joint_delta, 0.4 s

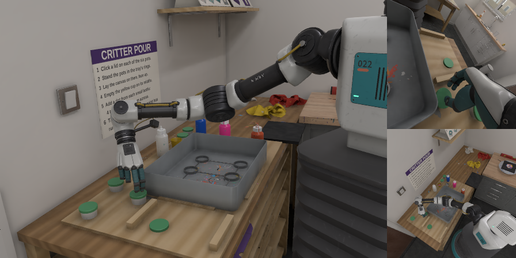R joints 23 54 59 85 -97 -94, 379 -546 76, 0 0 -100, 30 96 0, 23, tips 16 30 124, 24 68 125, 6 67 125, -10 40 61, -21 39 55. Torso joints 445. Base. Camera 762 333 568, -54 -78 -32, -81 58 -4

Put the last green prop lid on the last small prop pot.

R400475740527528626545t500475500i500521500m500521500r500500504l500500503 B500500500
